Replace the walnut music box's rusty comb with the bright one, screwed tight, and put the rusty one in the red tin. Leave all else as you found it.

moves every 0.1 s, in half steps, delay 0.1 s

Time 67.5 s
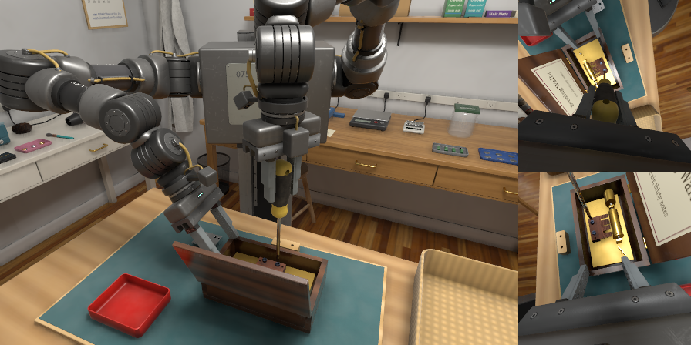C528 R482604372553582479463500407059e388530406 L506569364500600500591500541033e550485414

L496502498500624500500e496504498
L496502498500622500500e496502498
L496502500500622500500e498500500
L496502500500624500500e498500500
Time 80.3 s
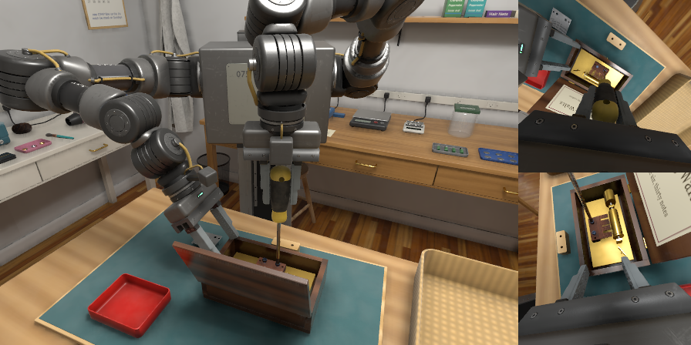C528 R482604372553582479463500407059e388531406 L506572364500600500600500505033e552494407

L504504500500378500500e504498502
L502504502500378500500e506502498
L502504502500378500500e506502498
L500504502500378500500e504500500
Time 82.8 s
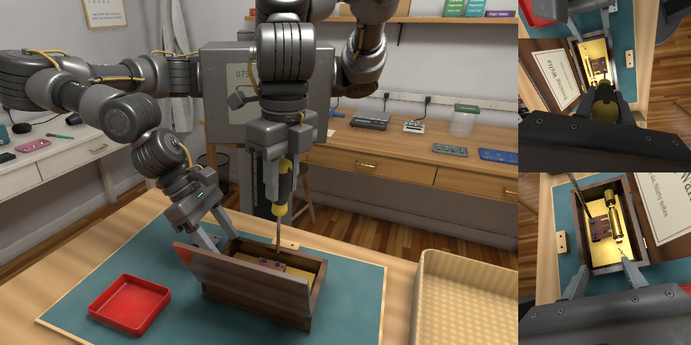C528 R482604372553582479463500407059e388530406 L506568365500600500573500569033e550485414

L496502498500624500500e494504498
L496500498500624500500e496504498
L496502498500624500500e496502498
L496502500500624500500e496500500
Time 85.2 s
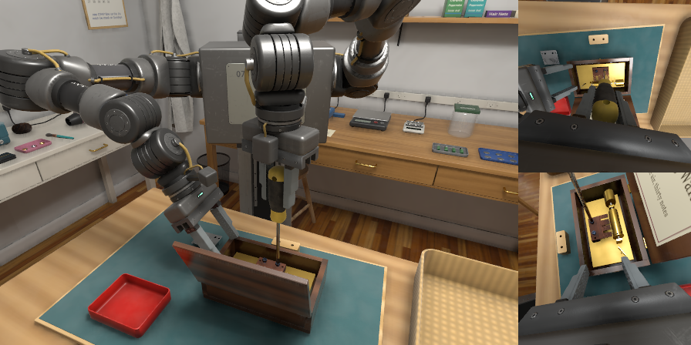C528 R482604372553582479463500407059e388530406 L505572364500600500584500446033e552494407

L504504500500382500500e504496502
L504504500500384500500e506502498
L504504502500382500500e506502498
L502504502500382502500e506500500
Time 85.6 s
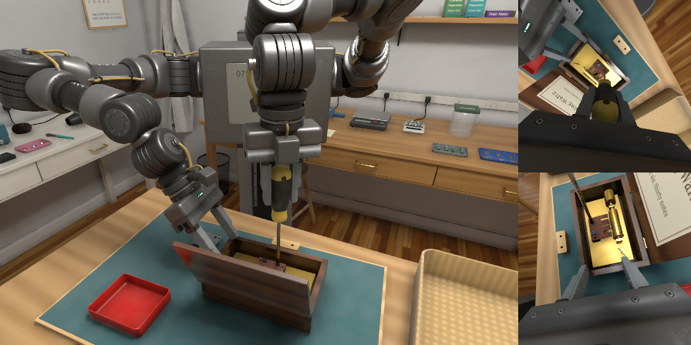C528 R482604372553582479463500407059e388530406 L506572364500600500596500527033e553493407

L502504502500384502500e504498502
L500504502500382502500e504502498
L500504502500382500500e504502498
L498502502500382502500e502498500
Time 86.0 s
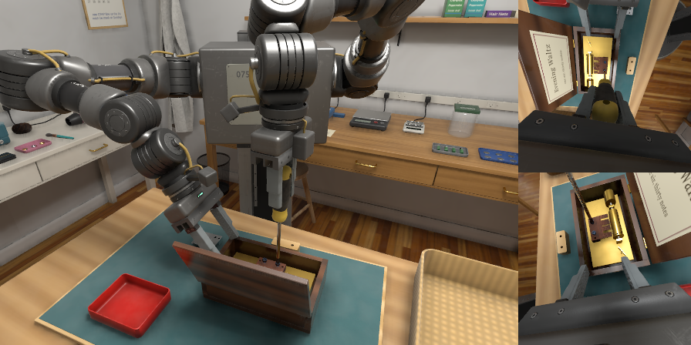C528 R482604372553582479463500407059e388531406 L506572365500600499544500590033e553493407

L498502502500384502500e502498500
L498502502500382502500e502502498
L496502502500384502500e502502498
L496502500500382502500e500500500
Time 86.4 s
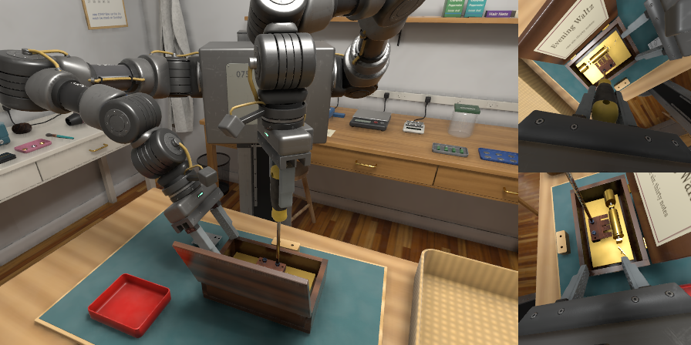C528 R482604372553582479463500407059e388531406 L506572366500600500461500592033e554493407

L496502500500390502500
L498502498500430502500
Le502500498
L500502498
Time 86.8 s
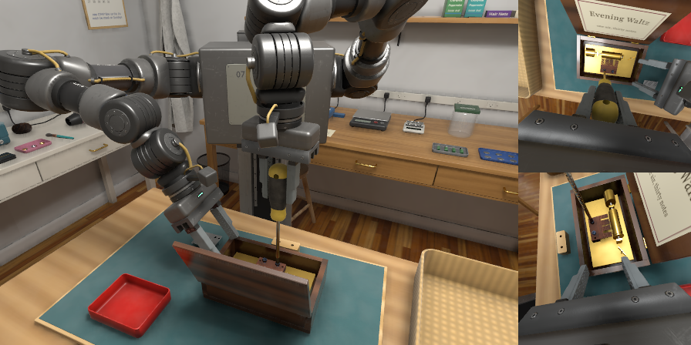C528 R482604372553582479463500407059e388531406 L506572366500600500410500544033e554494406

L498502498500500500500
L498502498
hold
L500502498500504502500
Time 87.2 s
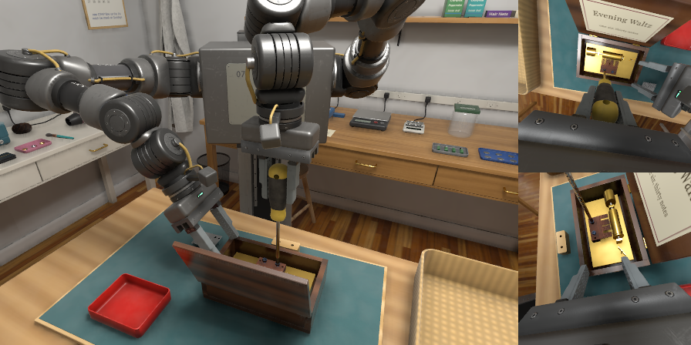C528 R482604372553582479463500407059e388531406 L505572366500600500409500542033e553493407

L502502498500512502500
L500500498500514502500
L500496498
L500490498500502500500
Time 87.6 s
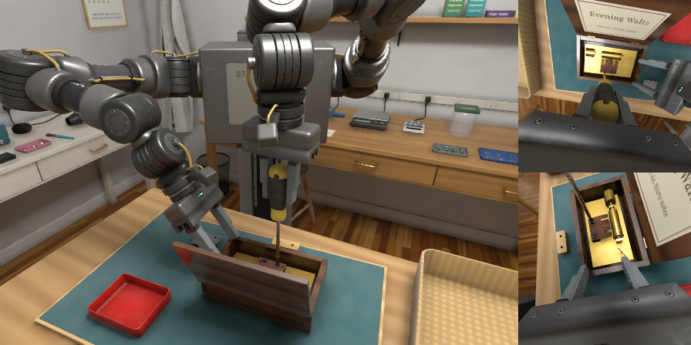C528 R482604372553582479463500407059e388531406 L506572366500600500412500548033e553493407

L500484500
L500484500
hold
hold
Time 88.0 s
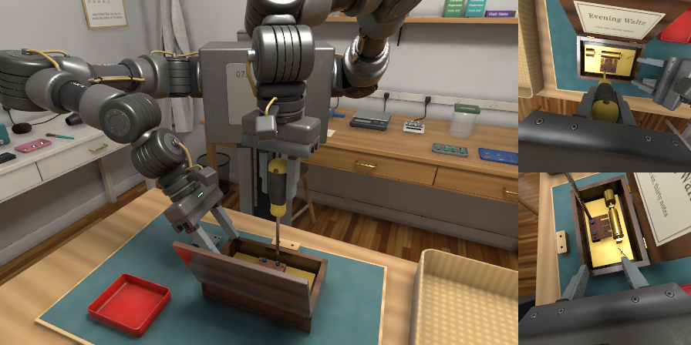C528 R482604372553582479463500407059e388531406 L505569366500600500413500548033e553491408

hold
R500498500500500500461 L502482498
R500490500 L508464496e497474520
R500484500 L532456493e513462526
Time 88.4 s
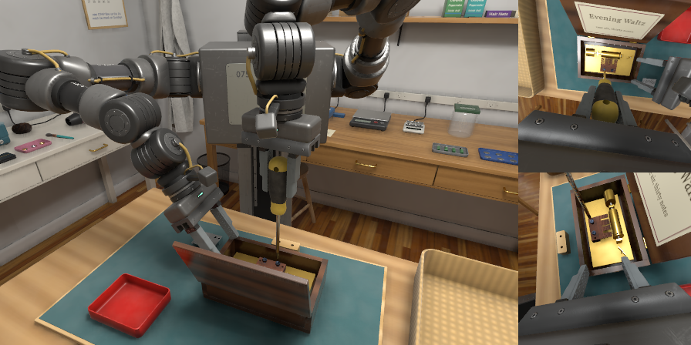C528 R482604372553582479463500407059e388530407 L506568366500600500412500548033e553491409

R502480502500500502500 L560460492e537466521
R504476502 L586474487500498500500e560478510
R512474498502500506500 L601490482500496500500e572488503
R528480491507500518500e565450478 L609500480e576494503
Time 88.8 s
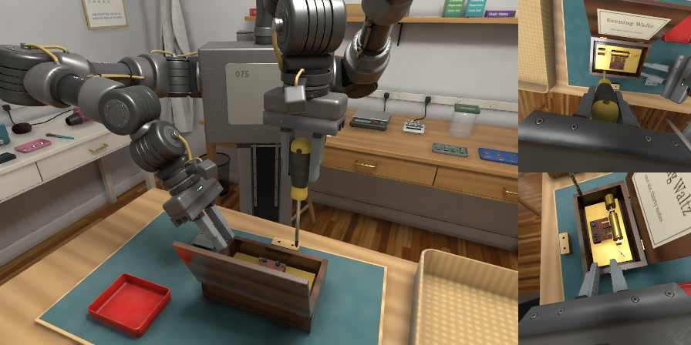C528 R482600372553582479463500407020e389528407 L516560364500600500412500548033e559484413

R546492486513500532500 L607500480500498500500e572496505
R563502484518500543500 L600500485500498500500e560496506
R571508482520502549500 L588498487
R567508482518502547500 L564498490500498498500
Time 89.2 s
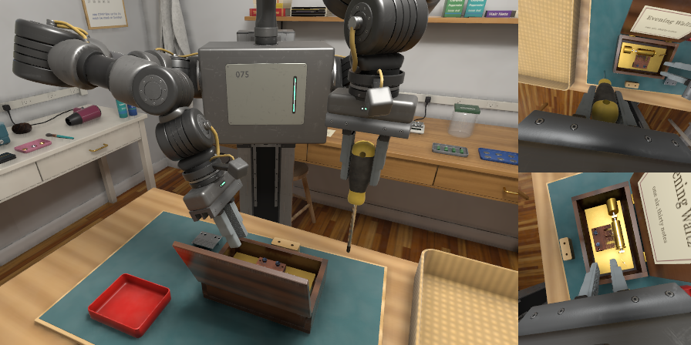C528 R488597369539591485463501407020e410516400 L536559360500600500411500546033e575483413

R558506486515502541500 L540498493
R544506488511500532500 L518500497
R532508493509500524500
R516512495504500514500
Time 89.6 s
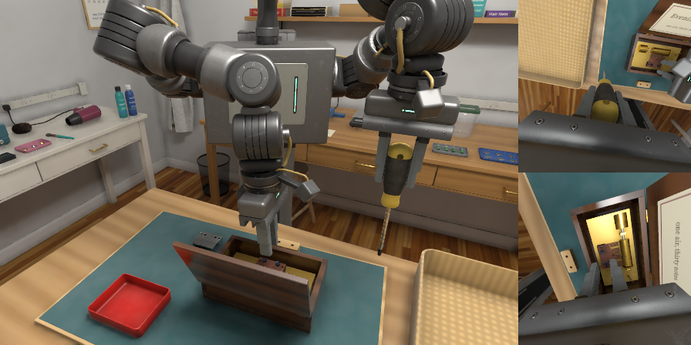C528 R502599366508600497462501407020e447512398 L548559358500600500411500545033e580483414

R506514498 L498498500
R500510500
hold
hold
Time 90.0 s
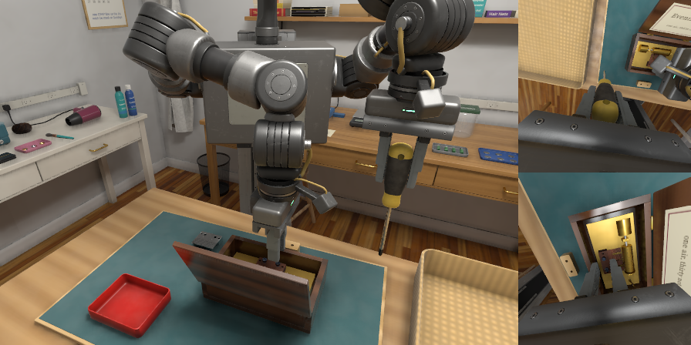C528 R505601365500600500462500407020e456514399 L549559358500600500411500546033e580483414

R500500500
hold
hold
hold
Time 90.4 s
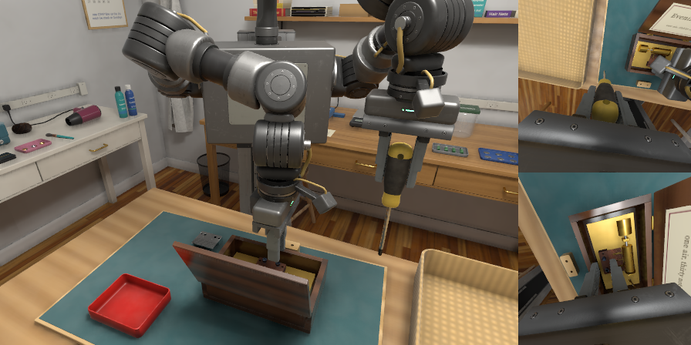C528 R505601365500600500462500407020e456514399 L549559358500600500411500546033e580483414

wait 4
L498498502
hold
hold
hold
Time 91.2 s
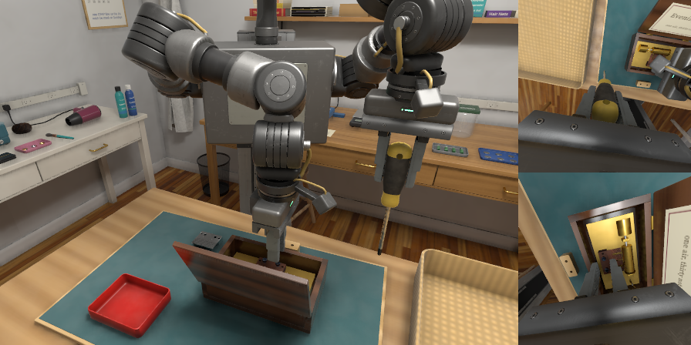C528 R505602365500600500462500407020e456514399 L548559358501600500411500546033e580483414

R502512500
R502526500
R502532500 L500500500
R502526500
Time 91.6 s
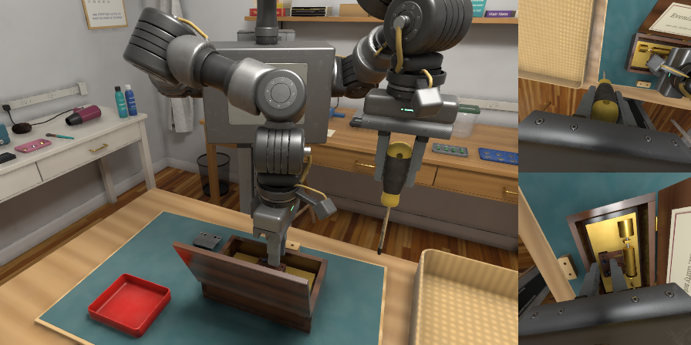C528 R506605365500600500462500407020e456516398 L548559358500600500411500546033e580483414

R502516500
hold
hold
hold
R500500500500500500480
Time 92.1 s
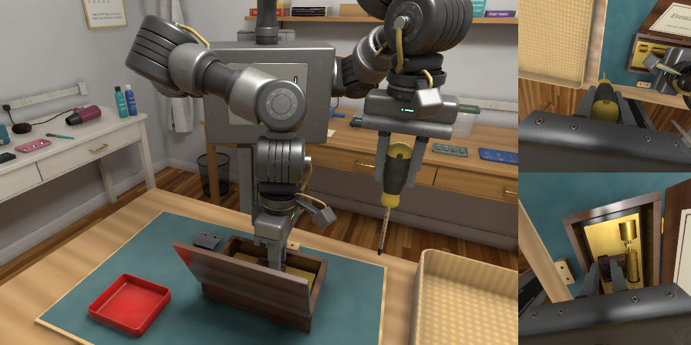C528 R506608365500600500462500407020e456518397 L548559358500600500411500546033e580483414

hold
hold
R500498502
hold
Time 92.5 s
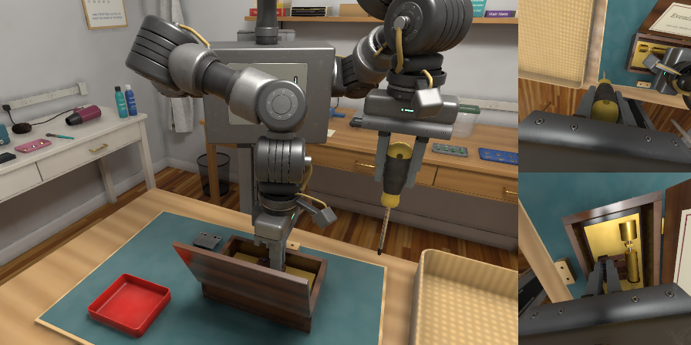C528 R506608365500600500462500407008e457518397 L548559358500600500411500546033e580483414

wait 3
R500496500
R500492500
R500490500
hold
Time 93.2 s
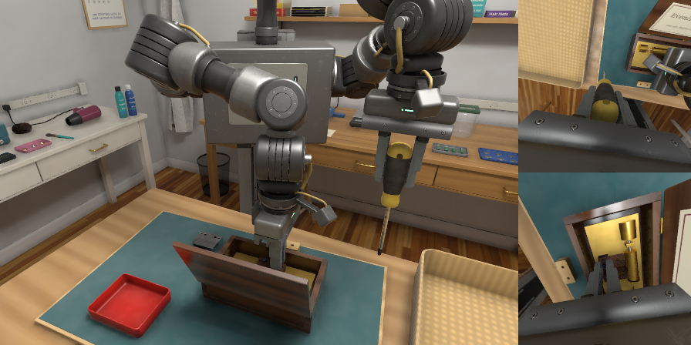C528 R506607365500600500462500407008e456518397 L548559358500600500411500546033e580483414

hold
hold
R498478500
R502456506e502464512
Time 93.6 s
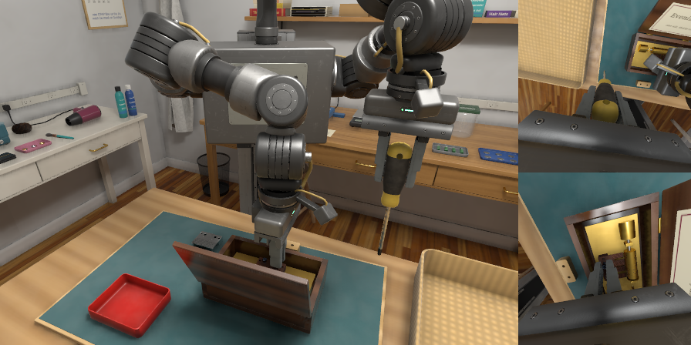C528 R506606365500600500462500407008e456517398 L548559358500600500411500546033e580483414

R515452535
R530464571
R539482593
R541502595
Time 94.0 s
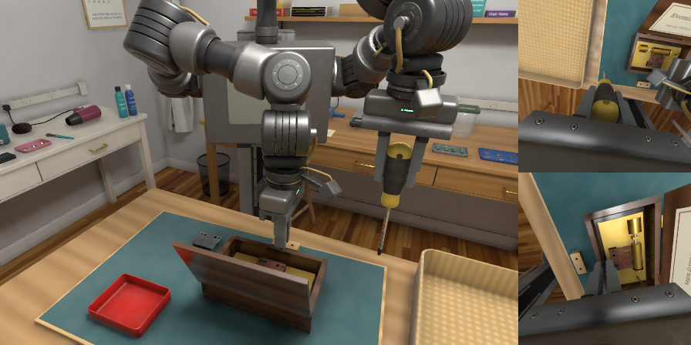C528 R509598372500600500462500407008e456510400 L548559358500600500411500546033e580483414

R528530567
R513548532
R504544510
R500530502
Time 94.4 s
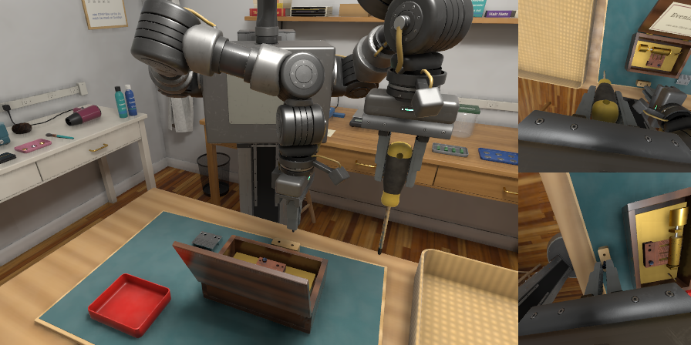C528 R515603386500600500462500407008e458513399 L548559358500600500411500546033e580483414

hold
hold
hold
hold
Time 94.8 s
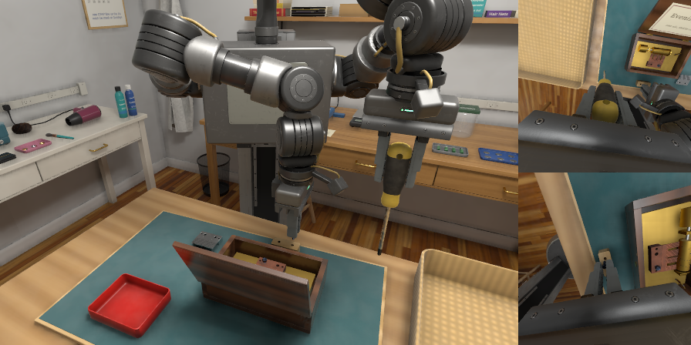C528 R515606386500600500462500407008e459516398 L548559358500600500411500546033e580483414

hold
hold
hold
R500502500
R498506500500498500500
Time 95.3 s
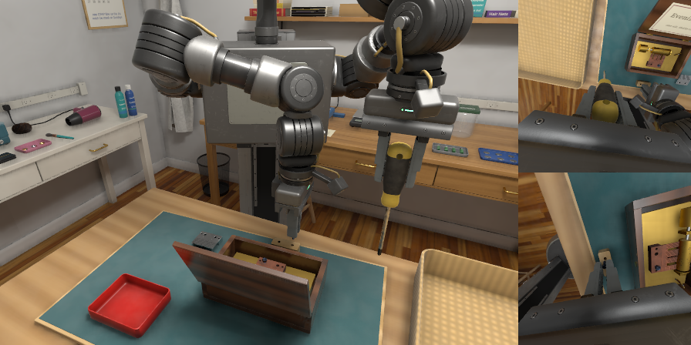C528 R515606386500600500462500407008e459516398 L548559358500600500411500546033e580483414

R498510500
R496510500
R498510500e504498502
R498510500e504498502
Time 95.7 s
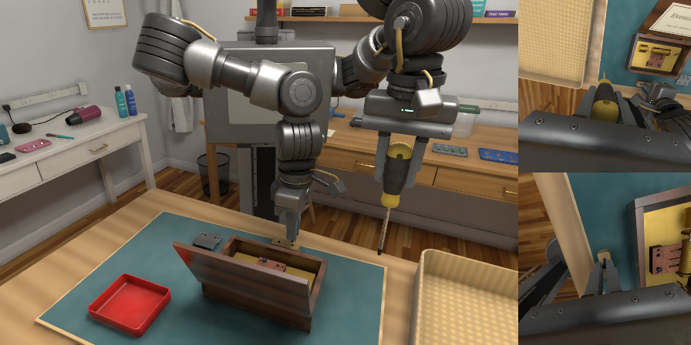C528 R515608386500600500463500407008e458517398 L548559358500600500411500546033e580483414

R500510500e502508498
R500512500e500512496
R500512500
R498512500
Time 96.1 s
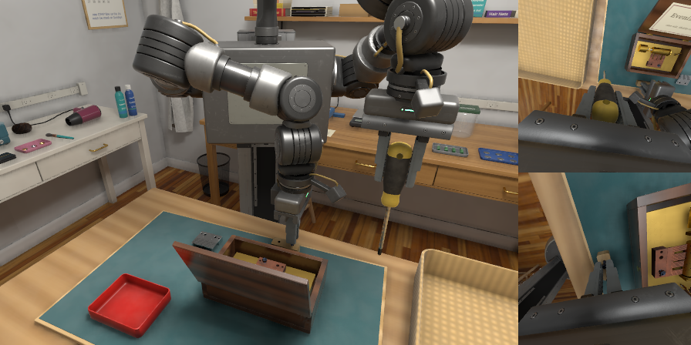C528 R515611386500600500463500407008e459518398 L548559358500600500411500546033e580483414

R500512502
R500512502
R500510500
R500506500
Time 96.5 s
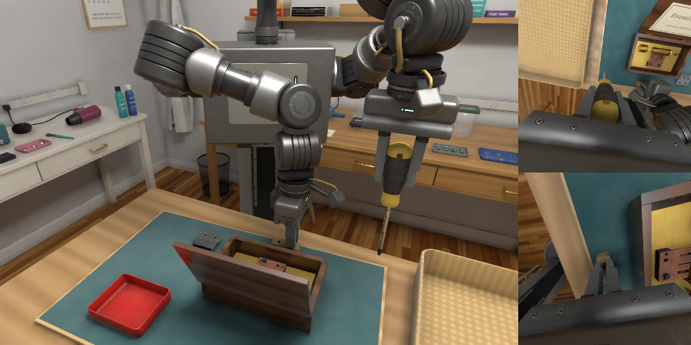C528 R515613386500600500463500407008e459520397 L548559358500600500411500546033e580483414

hold
hold
hold
R500500500498500500512
hold
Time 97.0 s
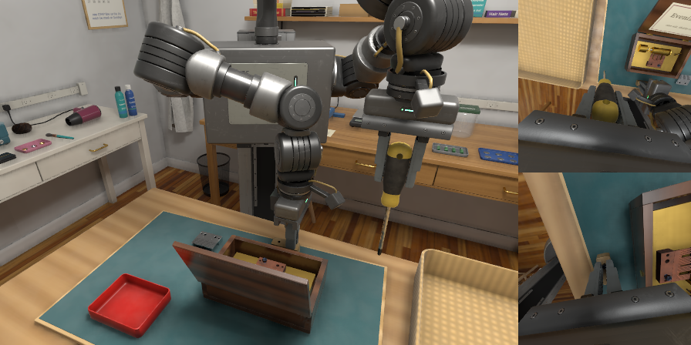C528 R515614386500600500463500407008e459520397 L548559358500600500411500546033e580483414

hold
hold
R500488500
R500468500
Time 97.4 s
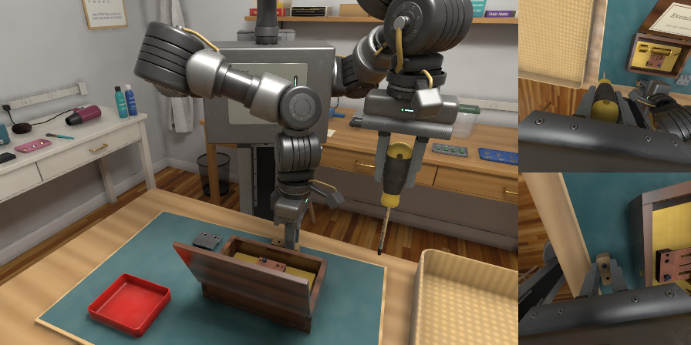C528 R515614386500600499463499407020e459520397 L548559358500600500411500546033e580483414

R494444494
R485426484
R469432463
R448464434e466472503
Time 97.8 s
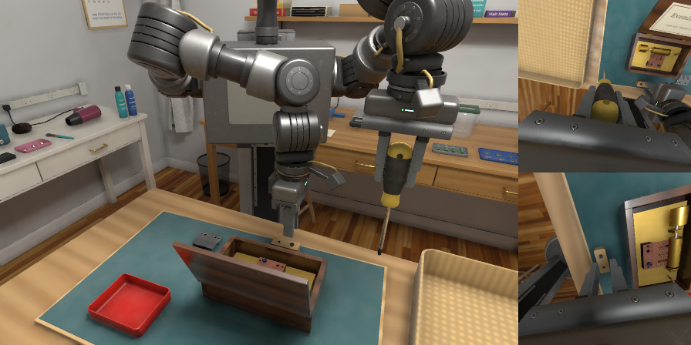C528 R513601384500600499463499407020e457513399 L548559358500600500411500546033e580483414

R439490424
R446500430
R464506453
R481514477
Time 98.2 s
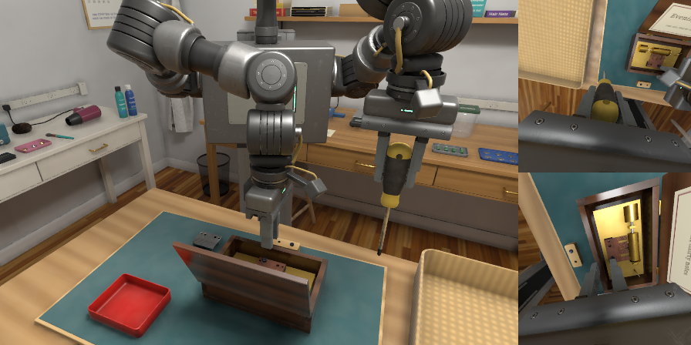C528 R501599369500600500463500407020e450510399 L548559358501600500411500546033e580483414

R494516492
R498508498
R500502500500502500500
hold
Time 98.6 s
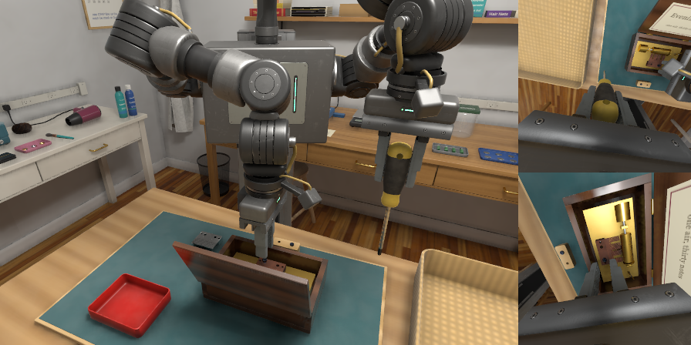C528 R500601367500600500463500407020e449512398 L548559358500600500411500546033e580483414

hold
hold
R500512500
R498526500
R498532500
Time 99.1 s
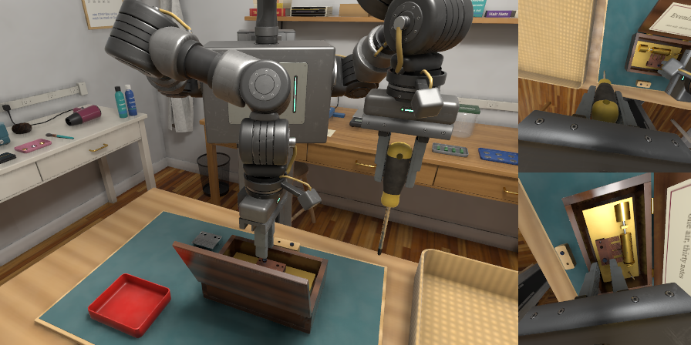C528 R500602367500600500462500407020e449513398 L548559358500600500411500546033e580483414

R498526500
R500516500
hold
hold
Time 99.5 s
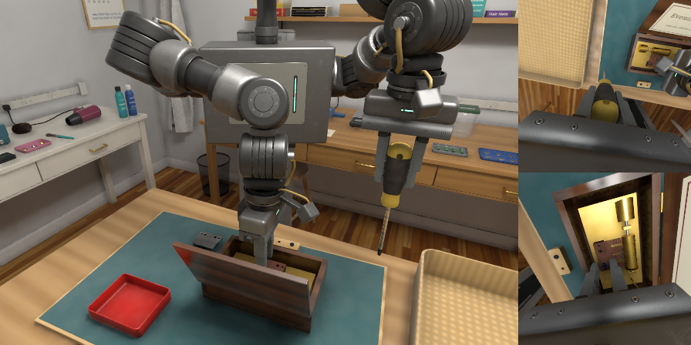C528 R500608367500600500462500407020e449517396 L548559358500600500411500546033e580483414

hold
R500498500500498500480
hold
R500500500500500500500
hold
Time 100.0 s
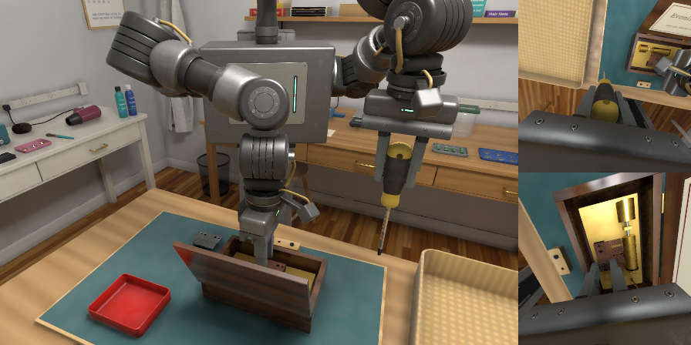C528 R500608367500600500463500407018e449517396 L548559358500600500411500546033e580483414

hold
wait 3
R498498500
R500494500
R500490500
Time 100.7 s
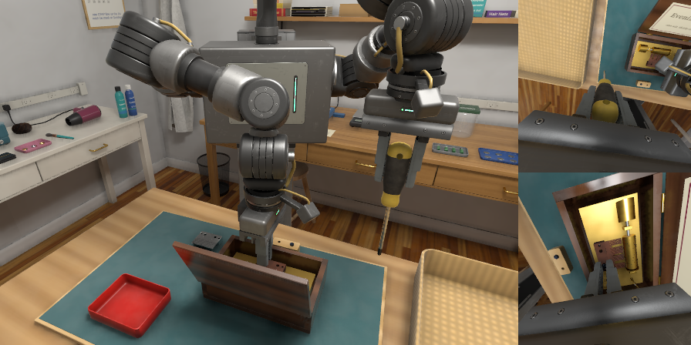C528 R500607367500600500463500407008e449517396 L548559358500600500411500546033e580483414

R500492500
hold
hold
R500476500
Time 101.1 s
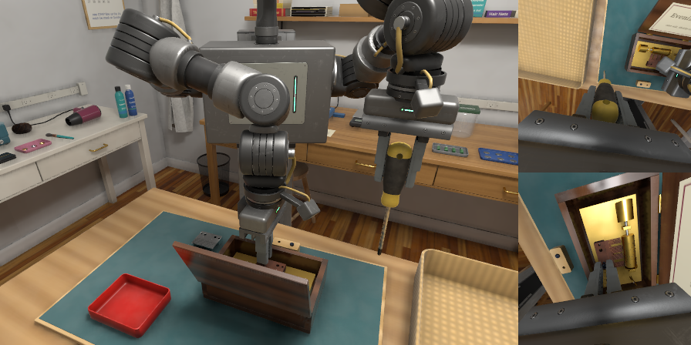C528 R500606367500600500463500407008e449516397 L548559358500600500411500546033e580483414

R502456506
R511452536e498462514
R524464571e498466514
R533480595e502478510
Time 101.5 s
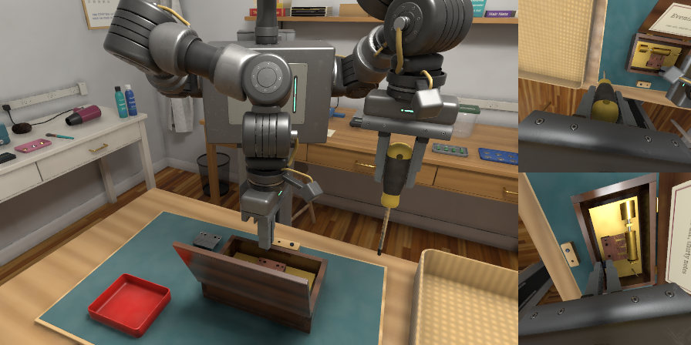C528 R502599372500600500463500407008e449511398 L548559358500600500411500546033e580483414

R533502597e510494504
R524530565
R511550532
R504546510
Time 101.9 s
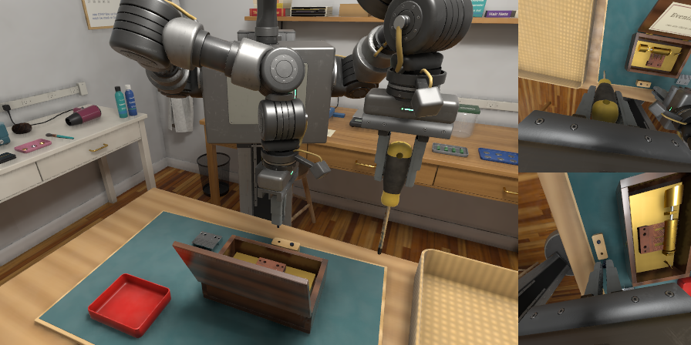C528 R507599388500600499463499407008e450509399 L548559358500600500411500546033e580483414

R500528502
R500512500
hold
hold
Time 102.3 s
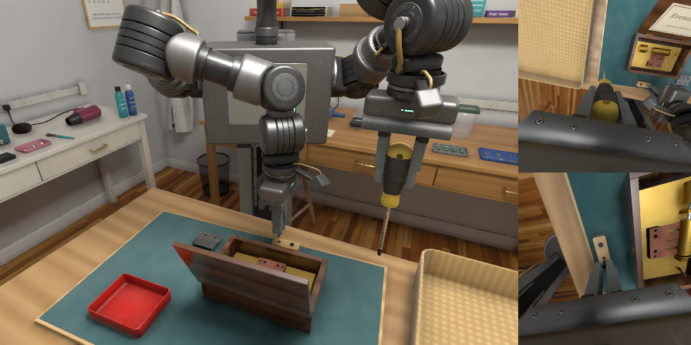C528 R508606389500600500463500407008e451514398 L548559358500600500411500546033e580483414

hold
hold
hold
hold
hold
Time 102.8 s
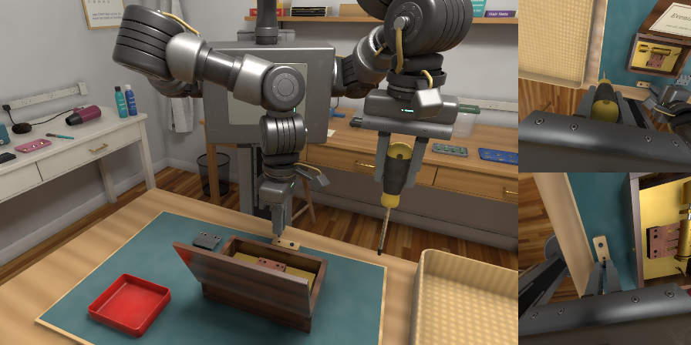C528 R508606389500600500463500407008e451514398 L548559358500600500411500546033e580483414

R498504500
R498508500
R500512502
R500512502500498500500
R500512500
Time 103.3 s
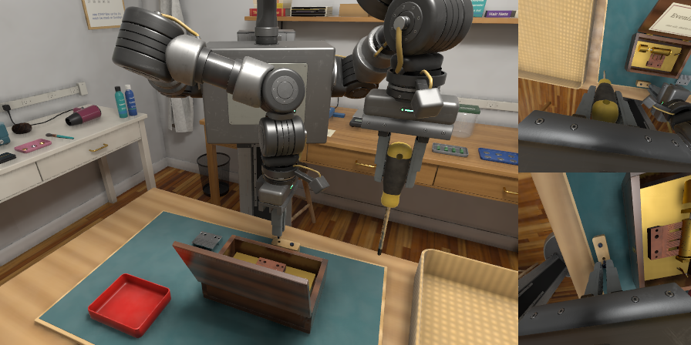C528 R508608389500600500463500407008e451515397 L548559358500600500411500546033e580483414

R500512500
R500512500
R500512500
R500510500
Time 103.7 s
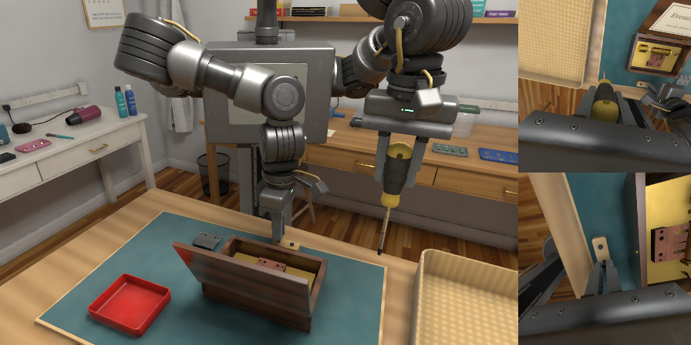C528 R508611389500600500463500407008e451517397 L548559358500600500411500546033e580483414

R500510502
R500512502
R500510500
hold
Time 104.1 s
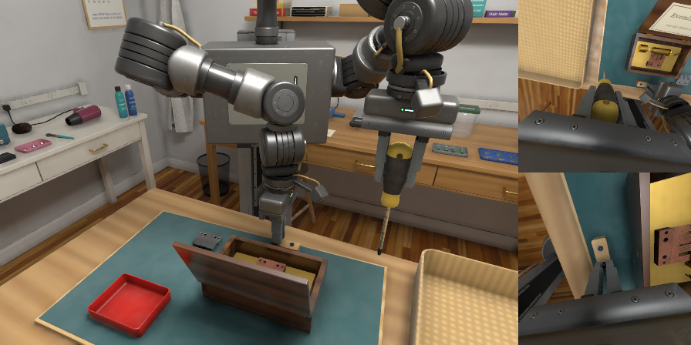C528 R508613389500600500463500407008e452519396 L548559358500600500411500546033e580483414

R500500500
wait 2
R500500500500500500540
R500500500500500500540
R500500502500500500540
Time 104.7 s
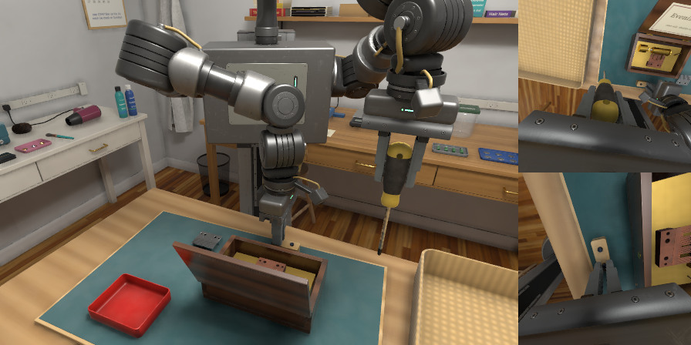C528 R508614389500600500463500407008e452519396 L548559358500600500411500546033e580483414

R500500502500500500540
R500500500500500500539
hold
hold
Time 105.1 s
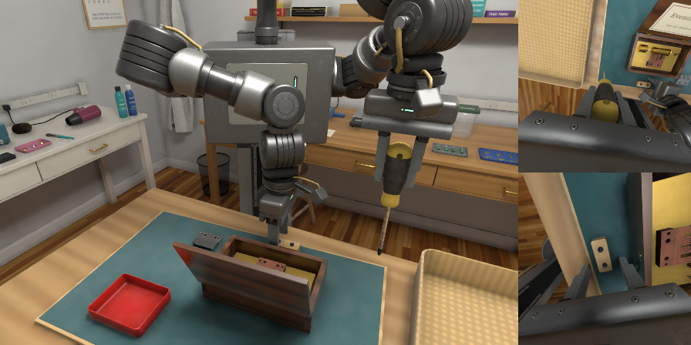C528 R508614389500600500463500407060e452519396 L548559358500600500411500546033e580483414

hold
R500490502
R500472500
R498448498500496502500
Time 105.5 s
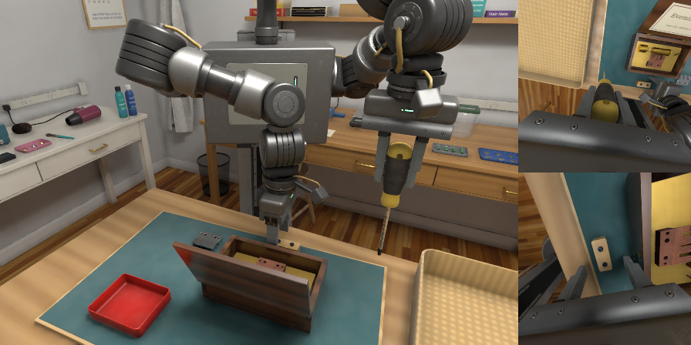C528 R508612389500600500463500407066e452519396 L548559358500600500411500546033e580483414

R498426494498486504500
R495430484496466510500e519434529
R491460470493438518500
R489488458489420524500
